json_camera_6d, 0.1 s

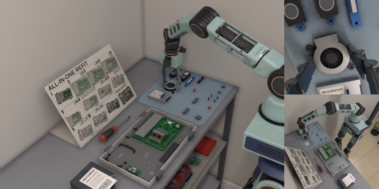R 148 -58 1826, 3 80 60, 82 32 -47, 71. Base. Camera 1077, -3 -80 -60
{"arm": {"position": [0.148, -0.058, 1.826], "rotation": [0.565, -0.510, 0.649, 0.824, 0.319, -0.468], "gripper": 0.071}, "base": [0.000, 0.000, 0.000]}

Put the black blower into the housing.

{"arm": {"position": [0.147, -0.063, 1.821], "rotation": [0.565, -0.510, 0.649, 0.825, 0.319, -0.467], "gripper": 0.060}, "base": [0.000, 0.000, 0.000]}
